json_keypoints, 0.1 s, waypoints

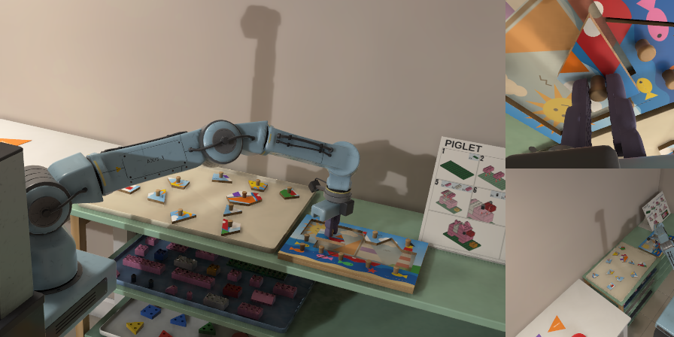R 575 -501 66, 0 1 -100, -93 38 0, 13. Base. Camera -911 -811 859, 86 31 -39, 37 -93 7
{"arm": {"points": [575.3, -501.2, 186.3, 590.3, -506.9, 66.3, 559.6, -494.3, 66.4]}, "base": [0.0, 0.0, 0.000]}

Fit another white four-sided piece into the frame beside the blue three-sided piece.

{"arm": {"points": [576.1, -502.0, 186.1, 589.8, -506.6, 66.0, 561.8, -495.3, 66.2]}, "base": [0.0, -0.6, 0.000]}
